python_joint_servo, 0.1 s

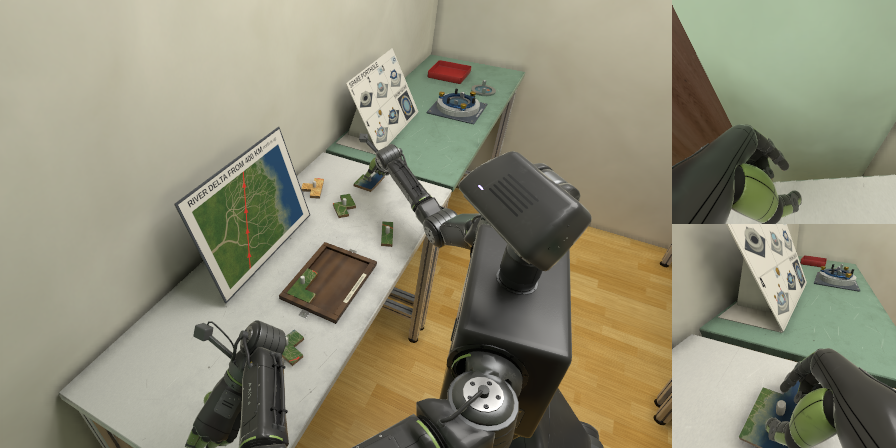R joints 32 39 27 62 -6 -66 72, 489 -740 45, 51 -10 -86, -18 -98 0, 21, tips 15 22 124, 15 72 126, 6 43 74, -10 40 66, -22 39 59. L joints 83 49 -89 112 46 -114 163, 512 307 122, 50 6 -87, 13 -99 1, 16, tips 15 -25 125, 15 -68 126, 6 -43 75, -10 -40 66, -21 -39 59. Torso joints 413. Base. Camera 120 633 983, 26 -73 -64, -94 -34 0
right.servo_j([0.562, 0.688, 0.479, 1.079, -0.107, -1.159, 1.248])
right.gripper.move(0.021)
right.move_thumb(0.015, 0.022, 0.124)
right.move_index(0.015, 0.072, 0.126)
right.move_middle(0.006, 0.043, 0.074)
right.move_ring(-0.010, 0.040, 0.066)
right.move_little(-0.022, 0.039, 0.059)
left.servo_j([1.457, 0.849, -1.547, 1.950, 0.795, -1.989, 2.839])
left.gripper.move(0.016)
left.move_thumb(0.015, -0.025, 0.125)
left.move_index(0.015, -0.068, 0.126)
left.move_middle(0.006, -0.043, 0.075)
left.move_ring(-0.010, -0.040, 0.066)
left.move_little(-0.021, -0.039, 0.059)
torso.move(0.413)
base.move(0.000, 0.000, 0.000)

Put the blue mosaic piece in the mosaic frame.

right.servo_j([0.547, 0.684, 0.487, 1.070, -0.106, -1.137, 1.251])
right.gripper.move(0.012)
right.move_thumb(0.015, 0.027, 0.124)
right.move_index(0.015, 0.065, 0.126)
right.move_little(-0.021, 0.039, 0.059)
left.gripper.move(0.015)
left.move_thumb(0.015, -0.026, 0.125)
left.move_ring(-0.010, -0.040, 0.065)
